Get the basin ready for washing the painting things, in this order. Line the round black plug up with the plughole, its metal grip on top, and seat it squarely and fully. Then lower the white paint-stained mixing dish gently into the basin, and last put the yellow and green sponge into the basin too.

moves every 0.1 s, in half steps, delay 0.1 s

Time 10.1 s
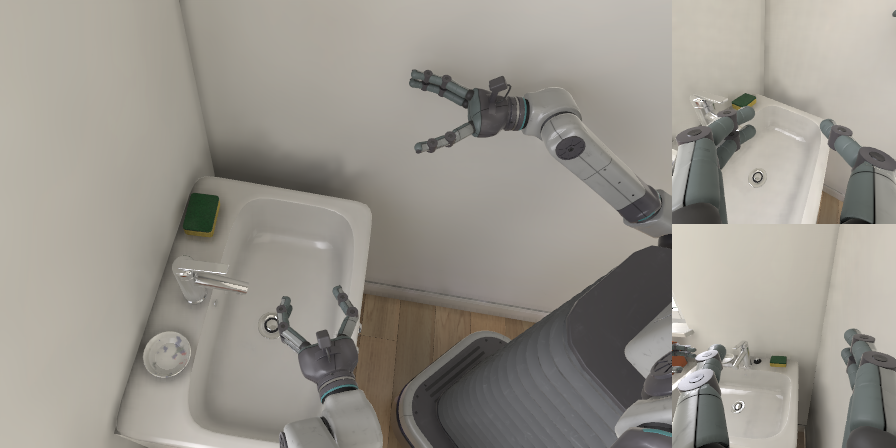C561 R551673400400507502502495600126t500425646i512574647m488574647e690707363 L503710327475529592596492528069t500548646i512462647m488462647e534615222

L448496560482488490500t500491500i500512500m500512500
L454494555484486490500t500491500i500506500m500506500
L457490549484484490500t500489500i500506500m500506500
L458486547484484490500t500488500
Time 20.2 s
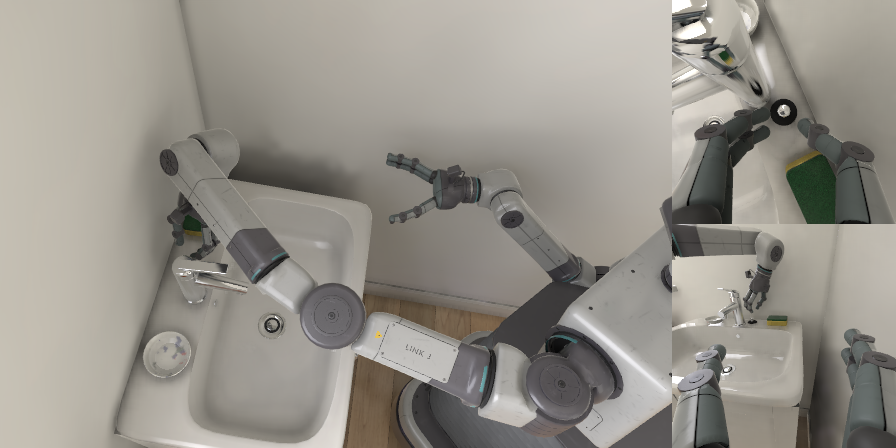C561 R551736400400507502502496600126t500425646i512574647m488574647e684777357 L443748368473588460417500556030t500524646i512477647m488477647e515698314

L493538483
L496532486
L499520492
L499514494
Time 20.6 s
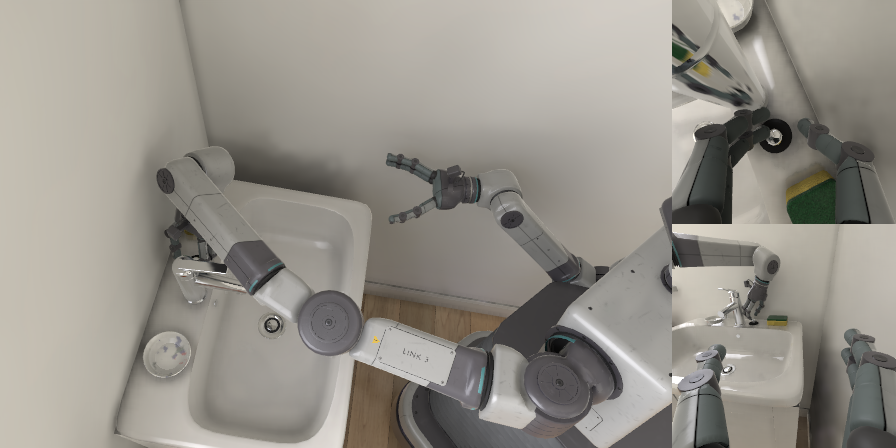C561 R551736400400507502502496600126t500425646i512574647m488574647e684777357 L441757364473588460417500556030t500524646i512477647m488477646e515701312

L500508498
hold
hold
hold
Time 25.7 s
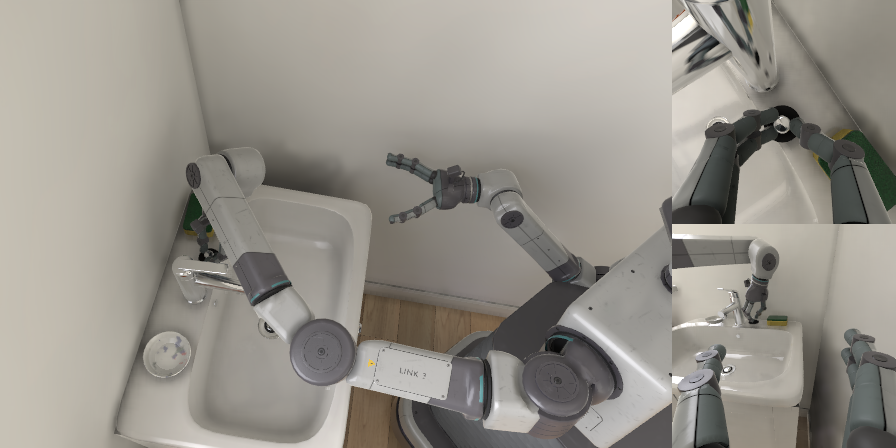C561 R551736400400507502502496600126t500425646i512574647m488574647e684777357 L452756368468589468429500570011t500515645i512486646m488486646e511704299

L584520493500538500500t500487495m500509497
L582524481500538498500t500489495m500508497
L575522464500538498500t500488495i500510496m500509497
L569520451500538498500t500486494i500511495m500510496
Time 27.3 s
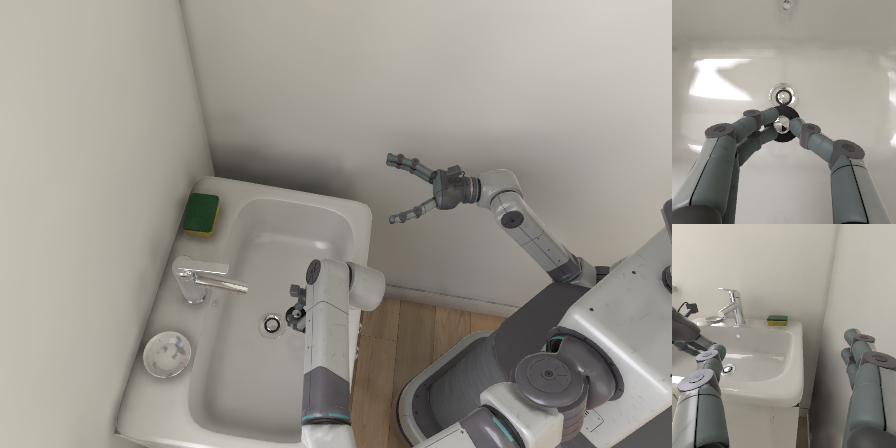C561 R551736400400507502502496600126t500425646i512574647m488574647e684777358 L501770340455589508518500598011t500514645i512486646m488486646e519697244

L502496500500500500500
hold
L492506503
L477524506
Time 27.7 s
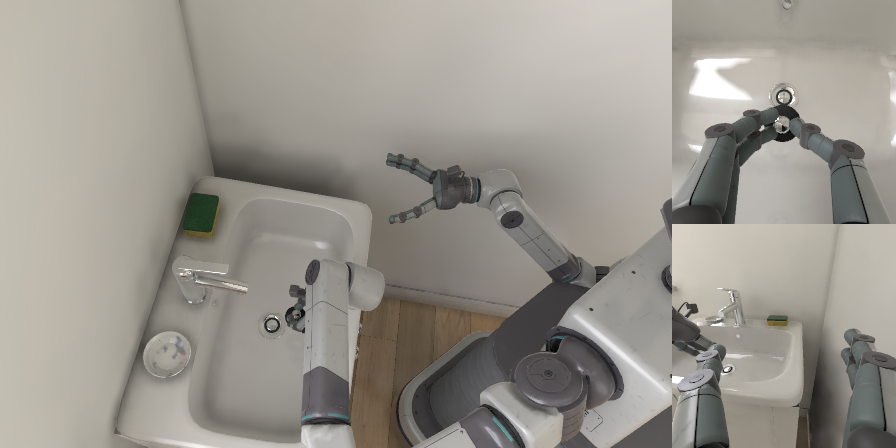C561 R551736400400507502502496600126t500425646i512574647m488574647e684777358 L501770340455589508518500598011t500514645i512486646m488486646e519697244

L461544508
L449556510
L453558509t500489496i500509497m500508497
L467554507t500488495i500510496m500510496
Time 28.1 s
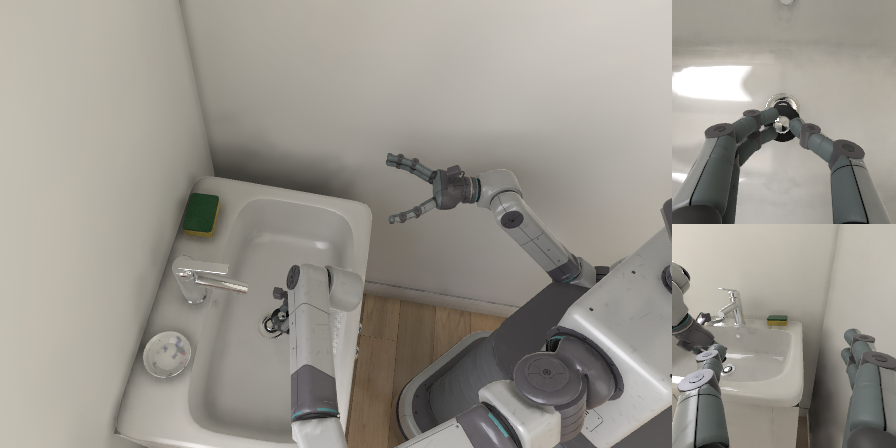C561 R551736400400507502502496600126t500425646i512574647m488574647e684777358 L492780342456589508518500598011t500514645i512486646m488486646e518700247

L483546505t500486494i500511496m500511496
L494542501i500512495
L498534500t500488495i500510496m500509496
L502526500t500490496i500508497m500507497
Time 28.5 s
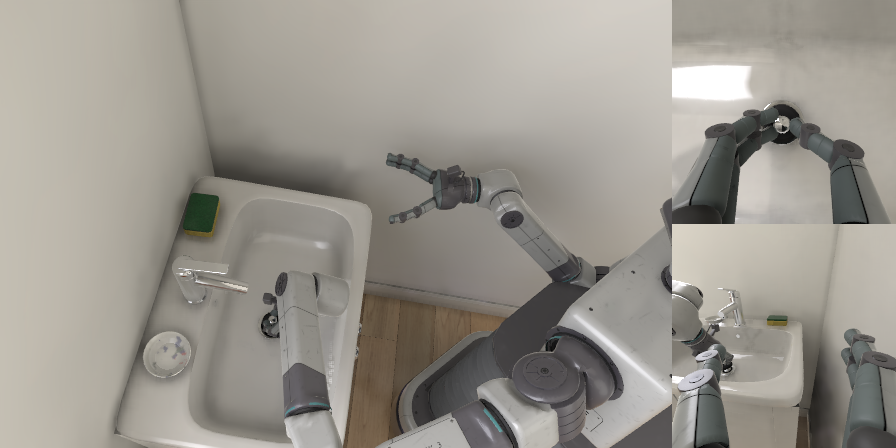C561 R551736400400507502502496600126t500425646i512574647m488574647e684777358 L488790343455589508518500598011t500514645i512486646m488486646e516704250

L500516500
L502516500
L502518500
L504522499i500509497m500508497
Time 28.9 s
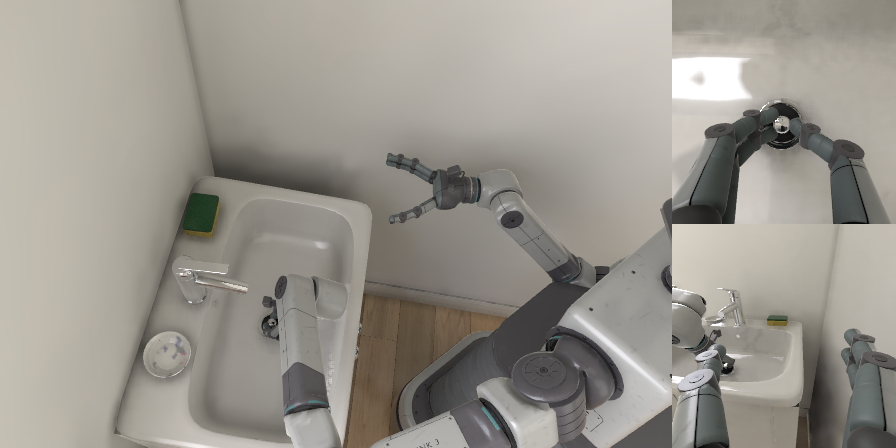C561 R551736400400507502502496600126t500425646i512574647m488574647e684777358 L487795343455589508518500598011t500514645i512486646m488486646e516706251

L504526497t500488495i500510496m500509497
Lt500486494i500511496m500511497
L504524497i500512496
R498498500
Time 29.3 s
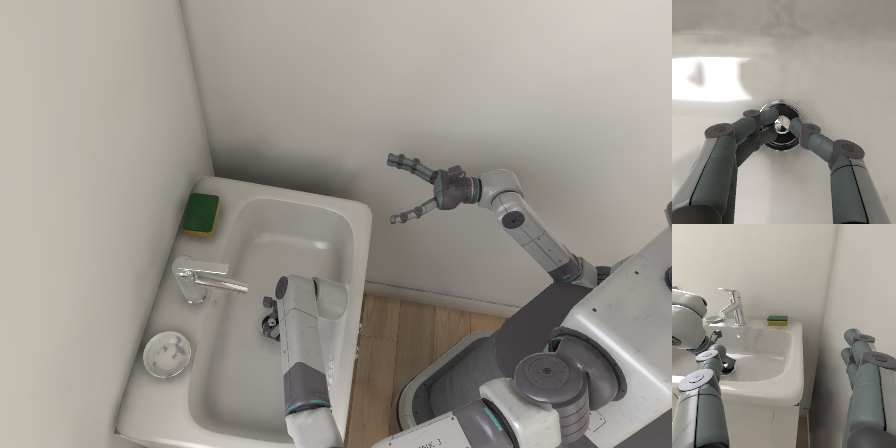C561 R552736400400507502502496600126t500425646i512574647m488574647e684777358 L487796343454589508518500598011t500514645i512486646m488486644e516706252

hold
L506528497
L504534497
L506538497
L506538497
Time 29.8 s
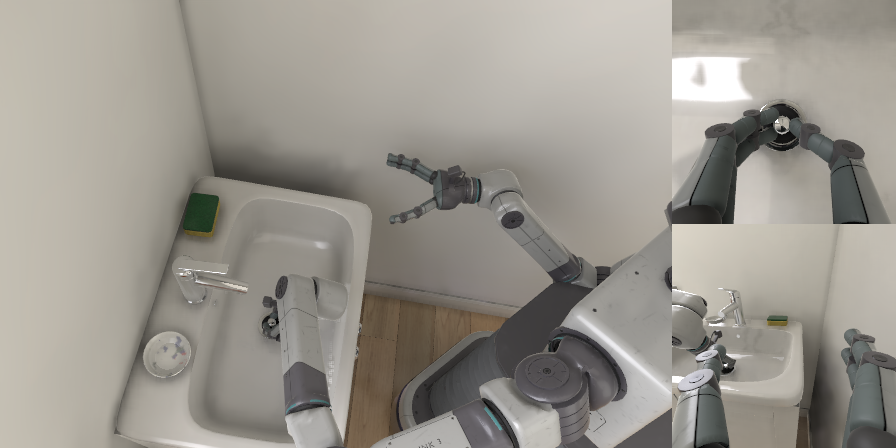C561 R552736400400507502502496600126t500425646i512574647m488574647e684777358 L487796343454589508518500598011t500514645i512486646m488485644e516706252

L506532497
L506522497
L506512497t500493497i500506498m500506499
L506504497t500501500i500501500m500501500
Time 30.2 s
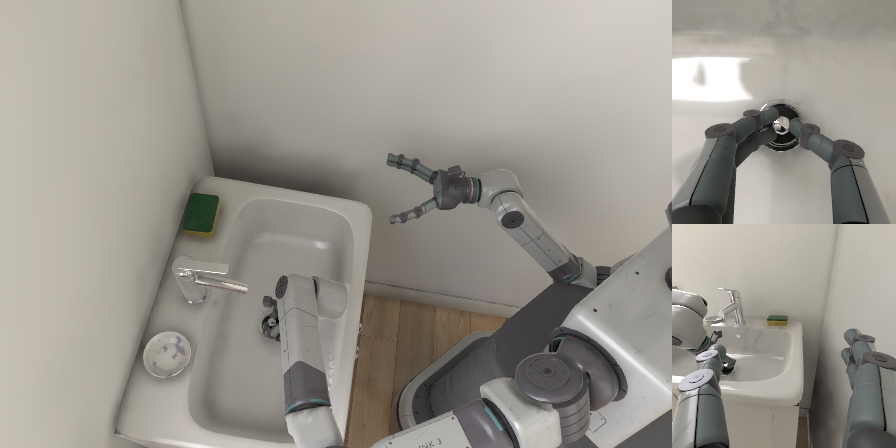C561 R552736400400507502502496600126t500425646i512574647m488574647e684777358 L487796343454589508518501598011t500514644i512486646m488485643e516707253

L506498497i500499500m500499500
L506496497t500501500i500499500m500498500
L506494497t500502500i500498500m500497500
R506496499 L504492497t500503500i500498500m500497500
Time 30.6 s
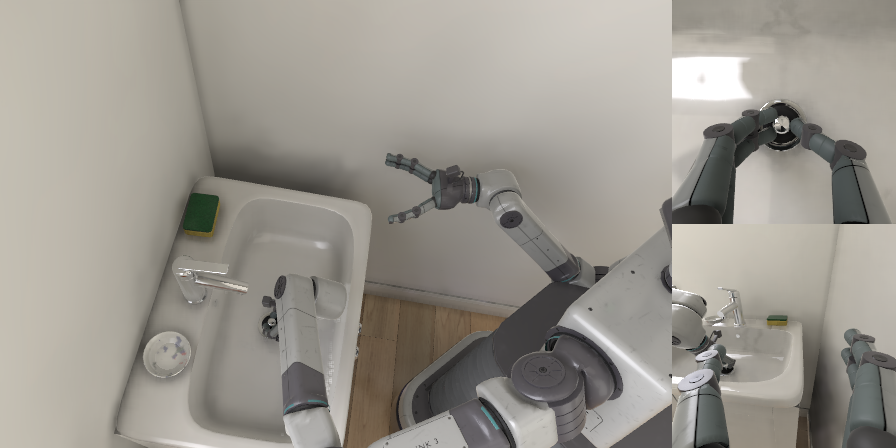C561 R551736400400507502502496600126t500425646i512574647m488574647e684777358 L487796343455589508518500598014t500515645i512485646m488485644e516706252

L504478497t500506500i500494499m500495500
L503456495t500512501i500488500m500487502
L508444474t500516500i500484500m500482502
L513446441500502502500t500518500i500482500m500479502
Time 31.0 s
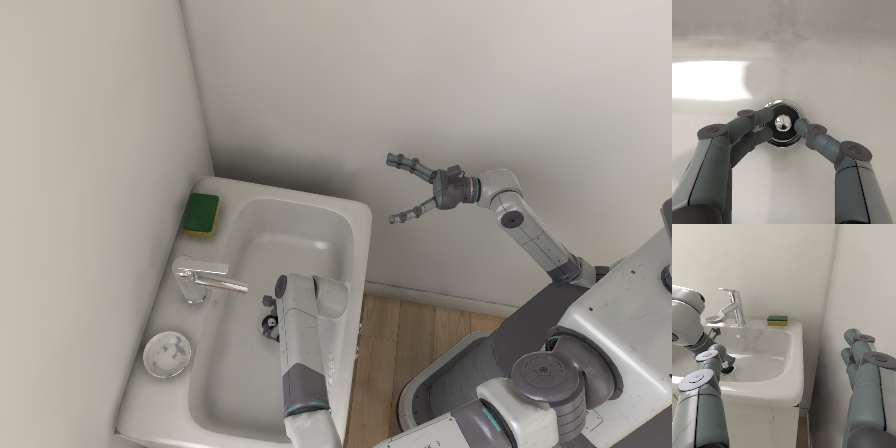C561 R551736400400507502502496600126t500425646i512574647m488574647e684777358 L487792342455589508518500598027t500523645i512478646m488478644e517704250

L498448425t500519500i500481500m500479501
L463446433500500502500t500519500i500481500m500479500
L433442450500500502500t500518500i500481500m500480500
L419442462t500515500i500484500m500484500
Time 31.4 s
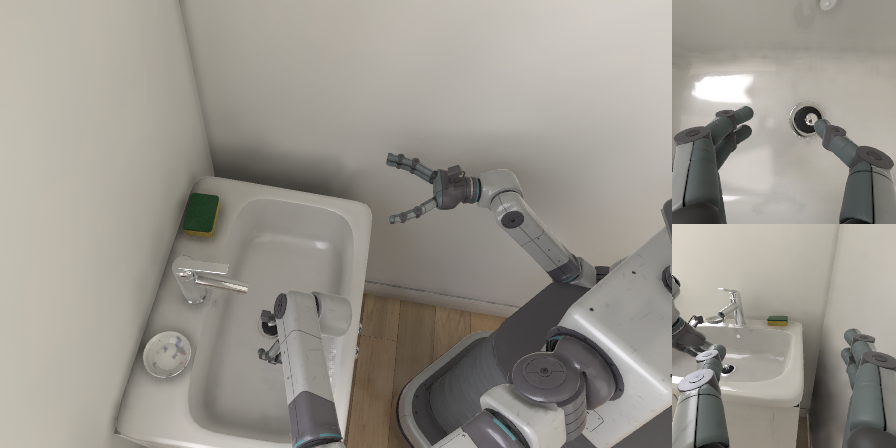C561 R552736400400507502502496600126t500425646i512574647m488574647e684777358 L485781330454588509518500598074t500546645i512456647m488452647e522694237

L415440465500502502500m500492500
L416440467t500505500m500499500e513492480
L415436465501500504500i500499500m500502500
L420436470501500504500
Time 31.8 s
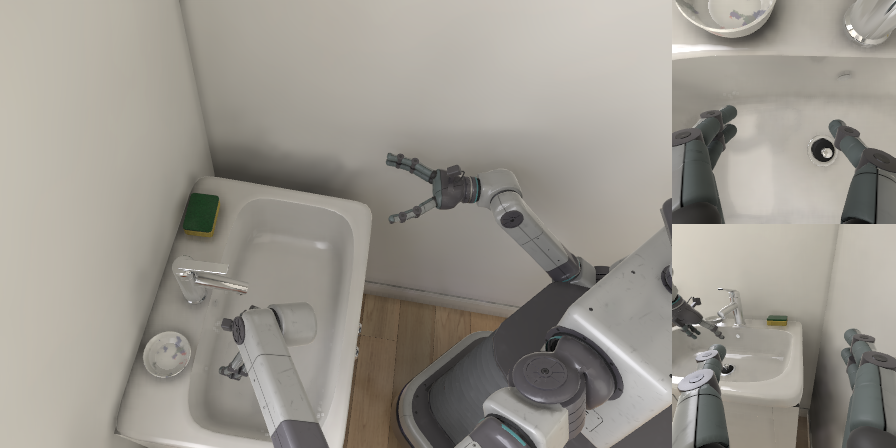C561 R551736400400507502502496600126t500425646i512574647m488574647e684777358 L470770323453588509519500598103t500560646i512441647m488438647e526689232

L421434474
L424434478500502502500
L434440482
L454454489500500502500
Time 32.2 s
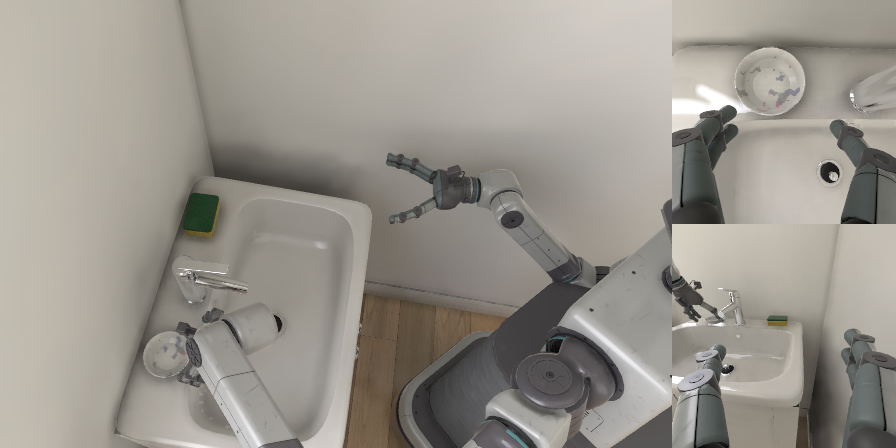C561 R551736400400507502502496600126t500425646i512574647m488574647e684777358 L450755316452587510520500598104t500561646i512440647m488440647e527689231

L475470494
L491484497
L500494498500500502500
hold
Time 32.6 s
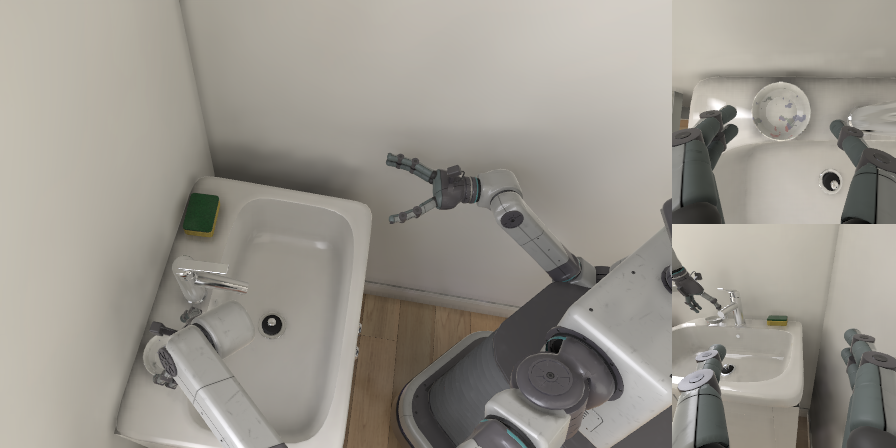C561 R551736400400507502502496600126t500425646i512574647m488574647e684777358 L443749314452587510520500598104t500561646i512440647m488440647e526689232

hold
L494516499
L484534499
L480542501
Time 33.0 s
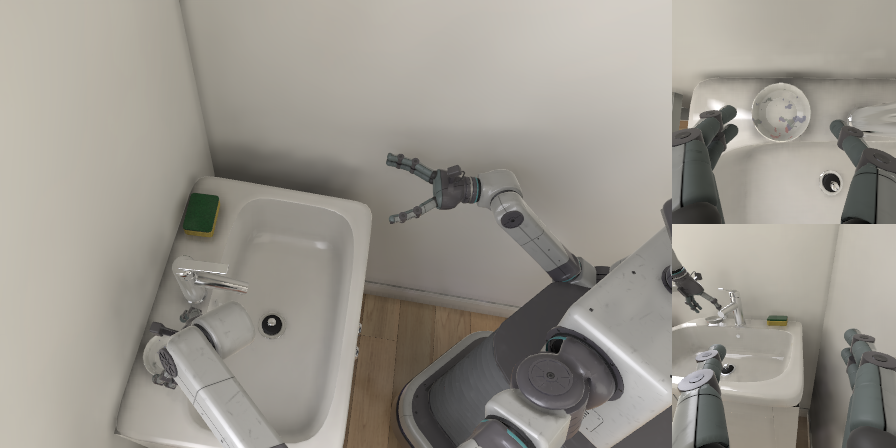C561 R551736400400507502502496600126t500425646i512574647m488574647e684777358 L443749314451587510520500598104t500561646i512440647m488440647e526689232

L484538501
L488532502
L494528499t500497500i500502500m500502500
L498516500t500495500i500504500m500508500
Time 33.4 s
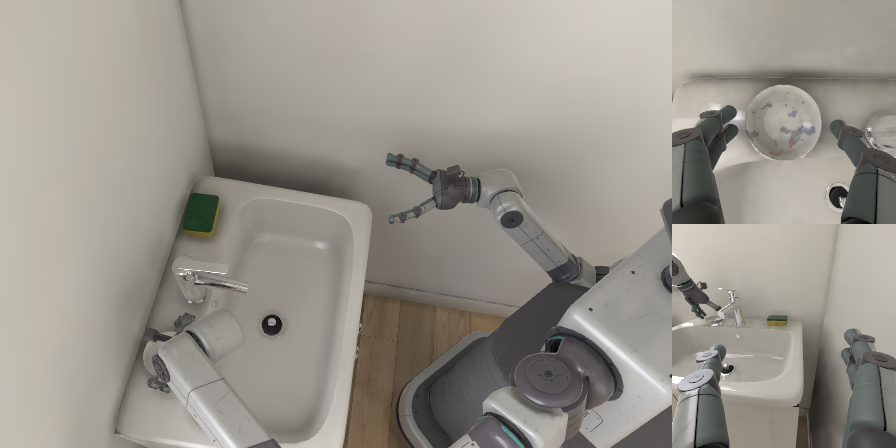C561 R551736400400507502502496600126t500425646i512574647m488574647e684777358 L438759315451587510520500598104t500561646i512440647m488440647e524691235

Li500504500m500505500
L502498502t500497500i500505500m500505500
Lt500495500i500507500m500507500
Lt500491500i500511500m500512500
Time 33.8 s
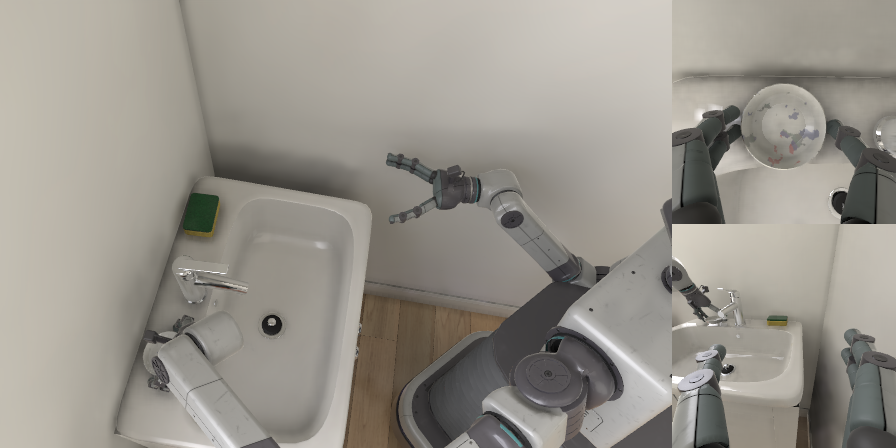C561 R551736400400507502502496600126t500425646i512574647m488574647e684777358 L437762315451587510520500598094t500556645i512445647m488445647e523692236

R502498500 Lt500491500i500511500m500511500
Lt500501500i500499500m500505500
Lt500503500i500501500m500501500
Lt500498500i500504500m500503500
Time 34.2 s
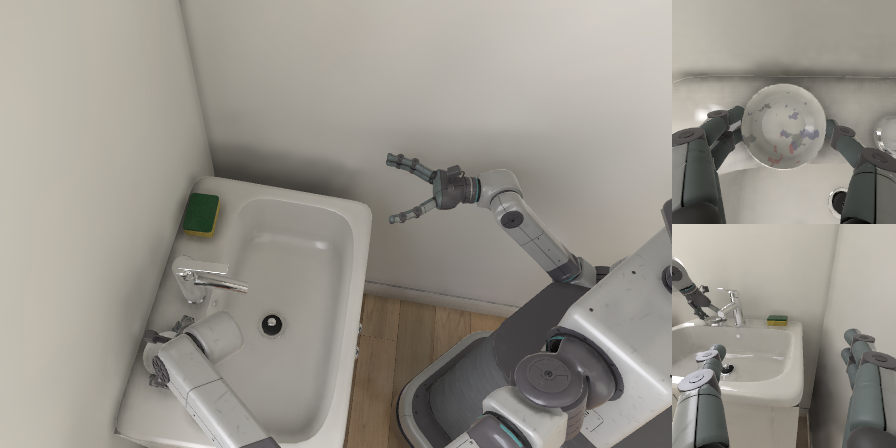C561 R551736400400507502502496600126t500425646i512574647m488574647e684777358 L437762315451587510520500598083t500552645i512450647m488454646e523692236

Lt500493500i500507500m500506500
Lt500490500i500509500m500509500
hold
Lt500489500i500511500m500510500
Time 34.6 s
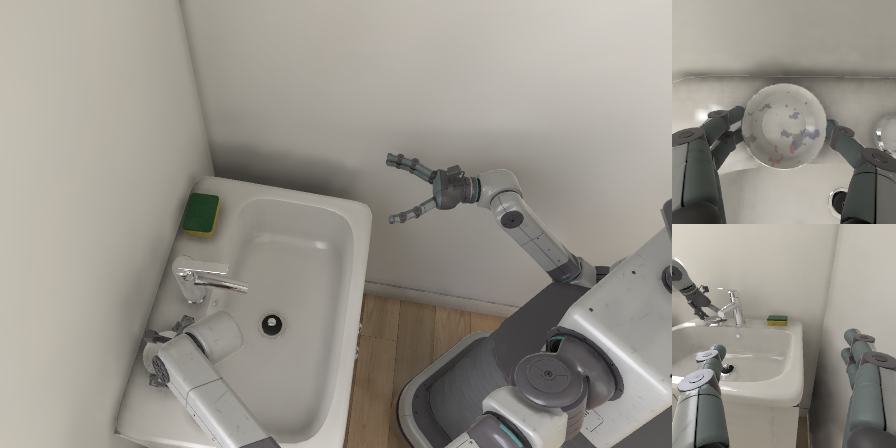C561 R551736400400507502502496600126t500425646i512574647m488574647e684777358 L437762315451587510520500598082t500552645i512451647m488455646e523692236

hold
Li500511500
hold
L504494499
L508480499
L518464501
L549470504500502500500
L582486509500504500500
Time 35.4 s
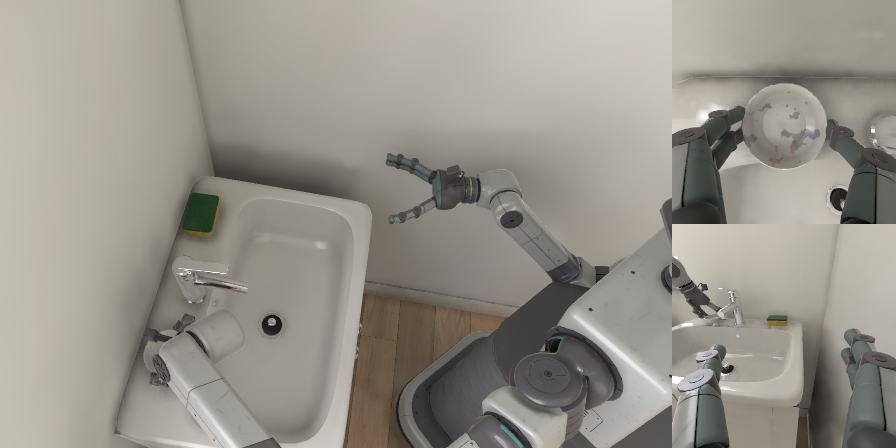C561 R551736400400507502502496600126t500425646i512574647m488574647e684777358 L439759315451587510520500598081t500552645i512451647m488456647e524691235

L601498510500504500500
L605506512500504500500
L599526509500506500500
L588546504500506500500e512498486
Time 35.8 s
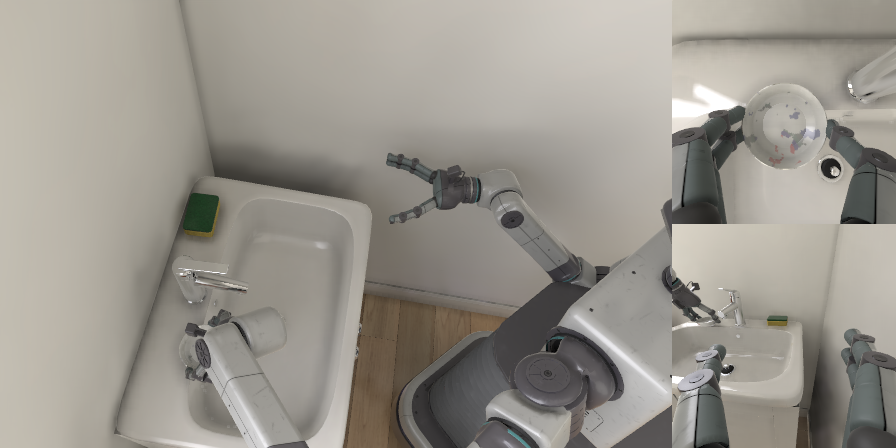C561 R551736400400507502502496600126t500425646i512574647m488574647e684777358 L458759317451586512523500597081t500552645i512451647m488456647e529686229

L577566502
L567578500500504498500
L562586498500506498500
L556582497500506500500
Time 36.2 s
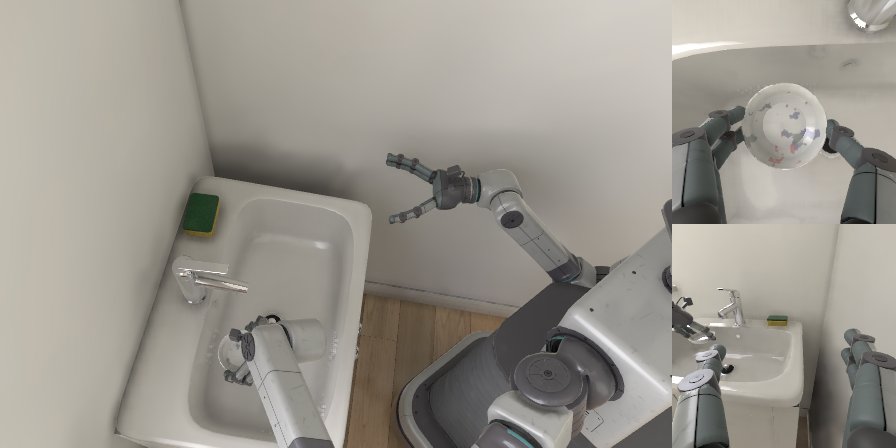C561 R551736400400507502502496600126t500425646i512574647m488574647e684777358 L474772318452587513526500596081t500552645i512451647m488456647e530686227

L546576499
L530566499500502500500
L516554499
L506540499
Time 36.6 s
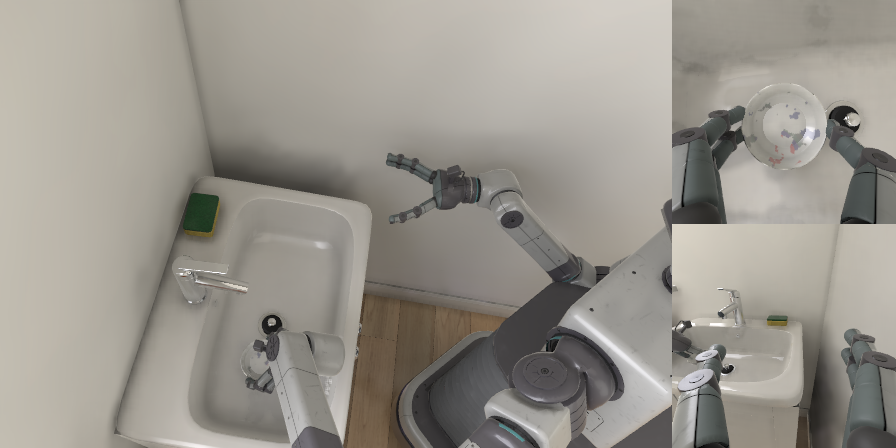C561 R551736400400507502502496600126t500425646i512574647m488574647e684777358 L483787318452587515529500596081t500552645i512451647m488456647e527689230

L504528497
L504518499
L502508500
hold
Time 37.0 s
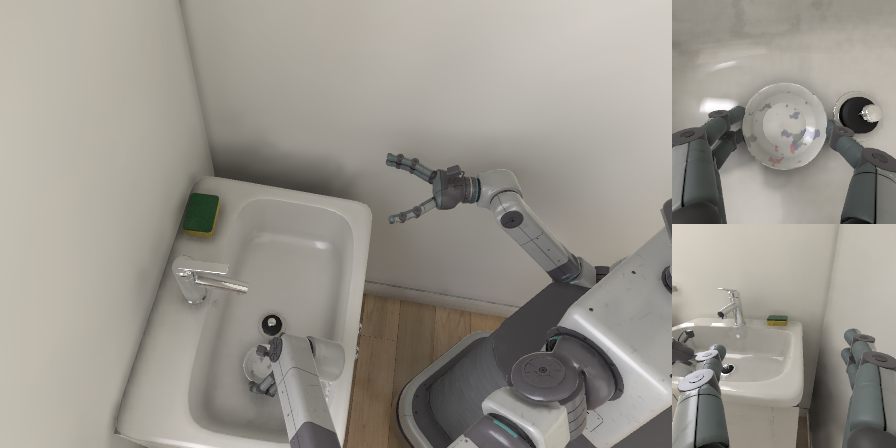C561 R551736400400507502502496600126t500425646i512574647m488574647e684777358 L484796317452587515529500596081t500552645i512451647m488456647e526691233

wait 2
L504500499t500491501i500508500m500506500
Lt500497500i500503500m500502500
Lt500501500i500499500m500499500
L504496497t500501500i500499500m500499500
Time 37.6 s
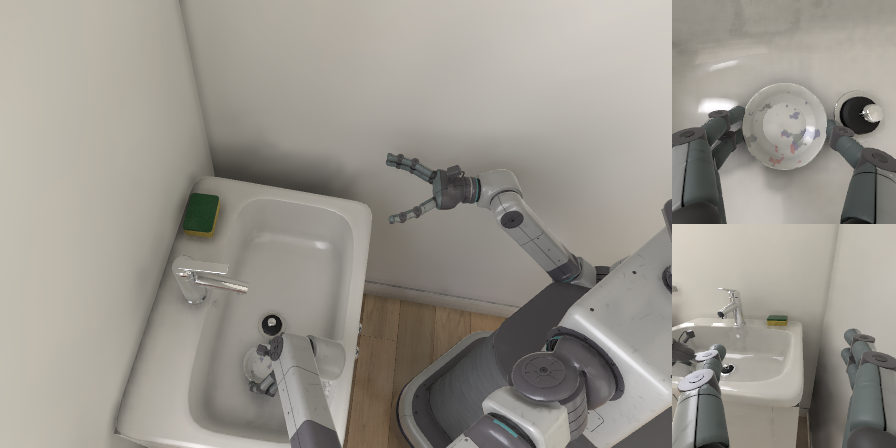C561 R551736400400507502502496600126t500425646i512574647m488574647e684777358 L484796318452587514529501596082t500553645i512451647m488456646e525692233

L504494497t500501500i500498500m500498500
L504488497t500499500i500501500m500500501
L502468502t500502500i500497500m500496500
L504446510t500508500i500492500m500487500
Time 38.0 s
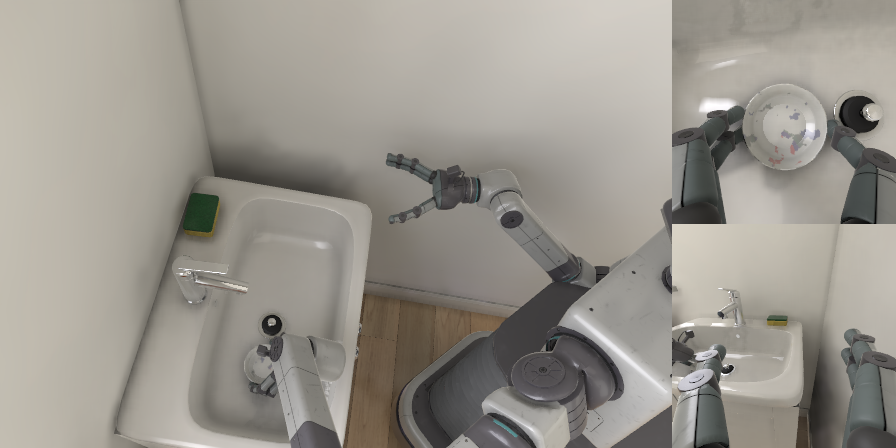C561 R551736400400507502502496600126t500425646i512574647m488574647e684777358 L484796317452587515529500596085t500554645i512450647m488454646e526691232

L510438537500500502500t500514499i500486500m500480499
L517440568501498504500t500509500i500490500m500485500
L520452590501498506500t500503500m500494500
L521460594501496506500
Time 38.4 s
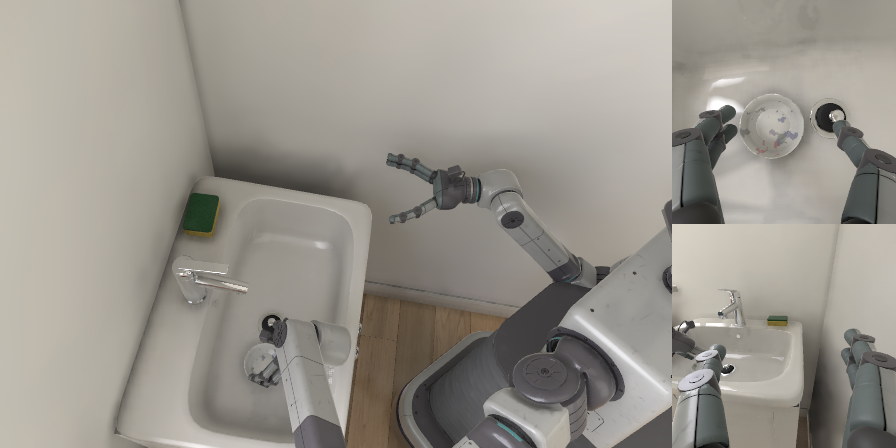C561 R552736400400507502502496600126t500425646i512574647m488574647e684777358 L486785325451586515529500596111t500566645i512438647m488437647e525691233

L524462598501496506500
L521462596
L518460600503498506500
L511462597503496506500e469532588
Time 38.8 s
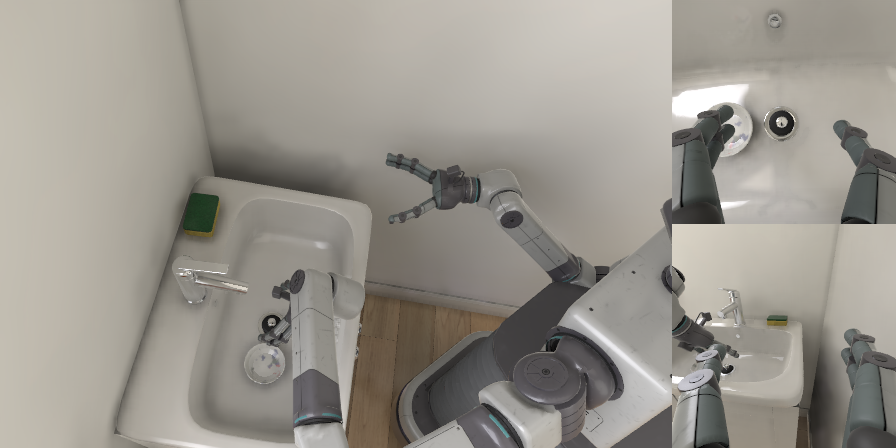C561 R551736400400507502502496600126t500425646i512574647m488574647e684777358 L490777345448584514527500596111t500565645i512437647m488436647e517700247

L497458596501496506500
L480456590501498506500
L463454585501498506500
L447456575501496506500
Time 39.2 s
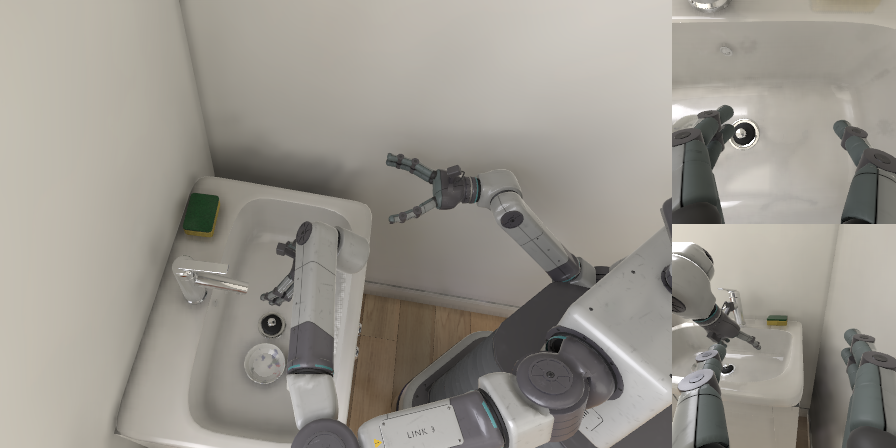C561 R551736400400507502502496600126t500425646i512574647m488574647e684777358 L489769365445582514525500597111t500565645i512437647m488436647e512706265

L435456565503496506500
L427456562503498508500
L424456557
L423456553501498506500
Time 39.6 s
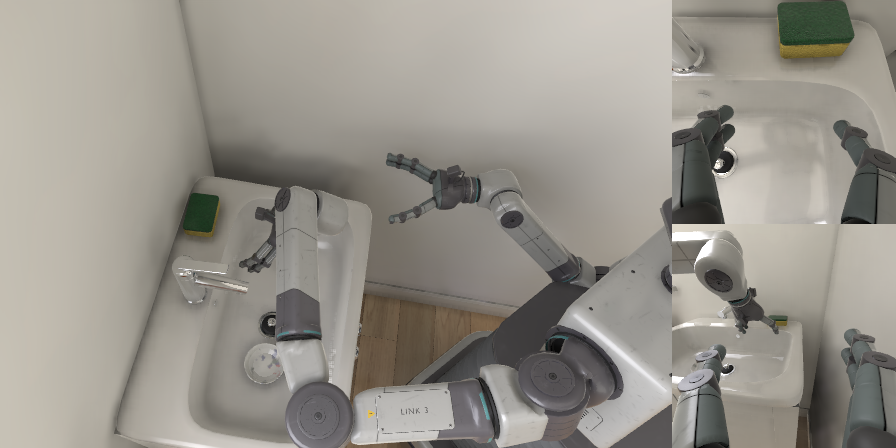C561 R551736400400507502502496600126t500425646i512574647m488574647e684777357 L477762378442580513522500598111t500565645i512437647m488436647e510707278

L422456547503496506500
L428460542503498506500
L443466533503498506500
L463476522
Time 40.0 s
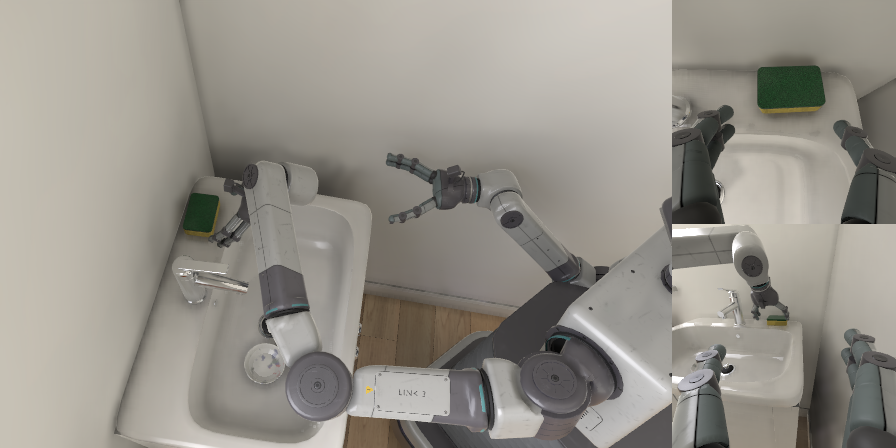C561 R551736400400507502502496600126t500425646i512574647m488574647e684777357 L458753390439578513520500598111t500565645i512437647m488436647e510706290

L481486509501500504500
L494492501
hold
hold
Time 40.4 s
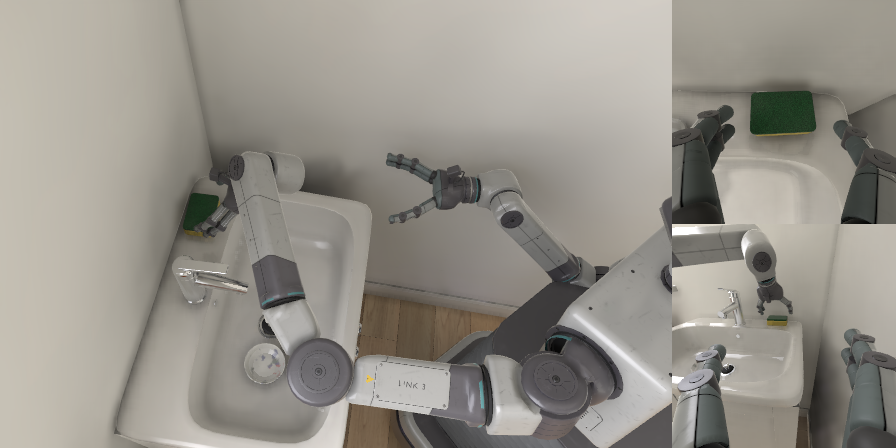C561 R551736400400507502502496600126t500425646i512574647m488574647e684777357 L453750393437577513520500598111t500565645i512437647m488436647e511706294

L492512501500498500500
L480528503500494500500
L476538504
L478534503500496500500
